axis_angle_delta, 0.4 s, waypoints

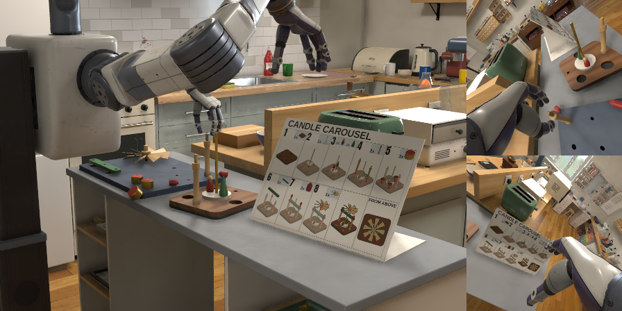R 409 -395 436, 0 0 -100, 100 0 0, 96, tips 15 -12 123, 21 106 124, 4 106 125, -13 107 122, -28 104 102. L 611 240 173, 1 0 -100, -35 94 0, 38, tips 15 -21 125, 24 -73 126, 6 -73 126, -10 -40 66, -21 -40 59. Base. Camera -543 -1424 563, 59 78 -23, 80 -60 0

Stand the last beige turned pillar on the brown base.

right position: 0.0 0.0 0.0
left position: 0.0 0.0 -3.4; rotation: 0.44 0.61 -0.66 0.7; gripper: 3.8; thumb: 0.0 0.0 0.0; index: 0.0 0.0 0.0; middle: 0.0 0.0 0.0; ring: 0.0 0.0 -0.1; little: 0.1 0.0 0.0
base: 0.0 0.0 0.0
